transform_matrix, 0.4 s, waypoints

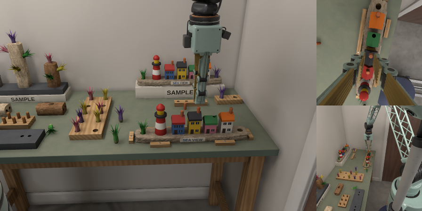R 743 -153 170, 1 0 -100, -70 -71 0, 22. Base. Camera 55 -567 544, 67 58 -46, 66 -76 -1
matrix: 0.710 -0.704 0.007 0.743 -0.704 -0.711 -0.003 -0.153 0.007 -0.003 -1.000 0.170; gripper: 0.022
base: 0.000 0.000 0.000

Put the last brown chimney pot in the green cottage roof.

matrix: 0.939 -0.343 0.003 0.790 -0.343 -0.939 -0.003 -0.099 0.004 0.001 -1.000 0.180
base: 0.000 0.000 -0.001
